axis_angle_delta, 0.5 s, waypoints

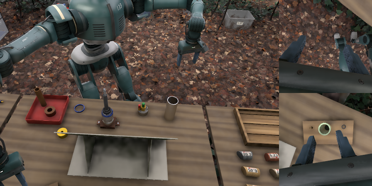R 535 -633 918, 35 -3 -94, -8 -100 0, 43. L 449 245 983, -1 1 -100, -37 -93 0, 78. Base. Camera 945 -482 1633, -52 44 -73, 62 79 4

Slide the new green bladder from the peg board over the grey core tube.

right position: 1.8 -0.1 -5.0
left position: 0.0 0.0 0.0
base: 0.0 0.0 0.0
